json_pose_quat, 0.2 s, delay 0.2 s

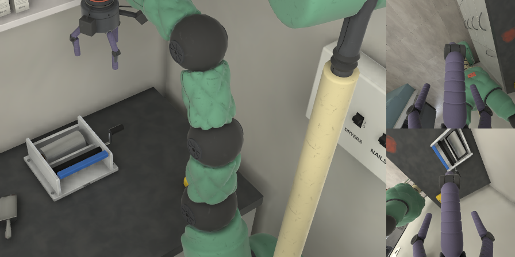R 40 -610 409, 0 0 -100, 0 -100 0, 102. L 495 -13 337, 0 0 -100, 0 -100 0, 102. Camera 565 419 1334, -44 -55 -71, -82 57 6
{"right": {"position": [0.040, -0.610, 0.409], "rotation": [0.000, -1.000, 0.000, 0.001], "gripper": 0.102}, "left": {"position": [0.495, -0.013, 0.337], "rotation": [0.000, -1.000, 0.000, 0.000], "gripper": 0.102}}

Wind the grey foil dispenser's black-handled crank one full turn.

{"right": {"position": [0.036, -0.611, 0.394], "rotation": [0.001, -1.000, 0.013, 0.001], "gripper": 0.062}, "left": {"position": [0.495, -0.013, 0.336]}}
